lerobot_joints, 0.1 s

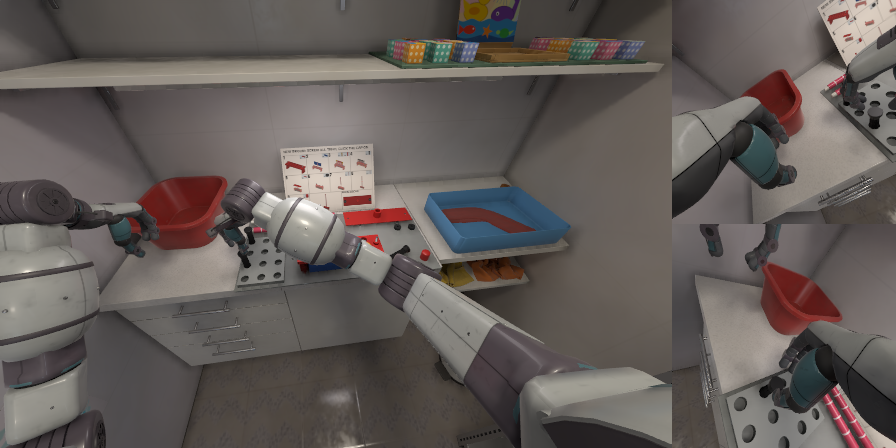R joints 59 5 -58 91 33 -78 23, 656 239 1005, -1 0 -100, 75 66 -1, 40, tips 21 28 153, 30 88 154, 6 88 155. L joints 29 29 15 113 33 -102 -1, 616 458 1092, -1 0 -100, -100 1 1, 43, tips 21 -26 153, 30 -89 155, 6 -90 154. Torso joints 564. Base. Head -8 42. Camera 116 -12 1551, 74 -10 -67, -14 -99 0
{"right_j1.pos": 58.6, "right_j2.pos": 5.2, "right_j3.pos": -58.4, "right_j4.pos": 91.0, "right_j5.pos": 33.5, "right_j6.pos": -78.0, "right_j7.pos": 23.3, "right_grip.pos": 33, "right_thumb_x.pos": 20.9, "right_thumb_y.pos": 28.1, "right_thumb_z.pos": 152.9, "right_index_x.pos": 30.0, "right_index_y.pos": 88.0, "right_index_z.pos": 154.2, "right_middle_x.pos": 6.0, "right_middle_y.pos": 88.3, "right_middle_z.pos": 154.6, "left_j1.pos": 28.9, "left_j2.pos": 29.3, "left_j3.pos": 15.2, "left_j4.pos": 113.4, "left_j5.pos": 32.6, "left_j6.pos": -102.2, "left_j7.pos": -1.5, "left_grip.pos": 36, "left_thumb_x.pos": 21.5, "left_thumb_y.pos": -26.1, "left_thumb_z.pos": 153.3, "left_index_x.pos": 29.6, "left_index_y.pos": -89.2, "left_index_z.pos": 154.9, "left_middle_x.pos": 6.0, "left_middle_y.pos": -89.5, "left_middle_z.pos": 154.4, "t1.pos": 564.1, "forward.pos": 0.0, "left.pos": 0.0, "turn_left.pos": 0.0, "pan.pos": -7.9, "tilt.pos": 42.1}

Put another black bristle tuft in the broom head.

{"right_j1.pos": 58.1, "right_j2.pos": 5.2, "right_j3.pos": -58.6, "right_j4.pos": 90.3, "right_j5.pos": 33.1, "right_j6.pos": -76.9, "right_j7.pos": 23.0, "right_grip.pos": 34, "right_thumb_x.pos": 20.8, "right_thumb_y.pos": 28.2, "right_thumb_z.pos": 152.9, "right_index_x.pos": 30.0, "right_index_y.pos": 88.7, "right_index_z.pos": 154.1, "right_middle_x.pos": 6.1, "right_middle_y.pos": 88.5, "right_middle_z.pos": 154.6, "left_j1.pos": 28.9, "left_j2.pos": 29.3, "left_j3.pos": 15.2, "left_j4.pos": 113.4, "left_j5.pos": 32.6, "left_j6.pos": -102.1, "left_j7.pos": -1.5, "left_grip.pos": 36, "left_thumb_x.pos": 21.6, "left_thumb_y.pos": -26.0, "left_thumb_z.pos": 153.3, "left_index_x.pos": 29.6, "left_index_y.pos": -89.4, "left_index_z.pos": 155.0, "left_middle_x.pos": 6.0, "left_middle_y.pos": -89.5, "left_middle_z.pos": 154.5, "t1.pos": 564.1, "forward.pos": -0.1, "left.pos": 0.0, "turn_left.pos": 0.0, "pan.pos": -7.9, "tilt.pos": 42.1}
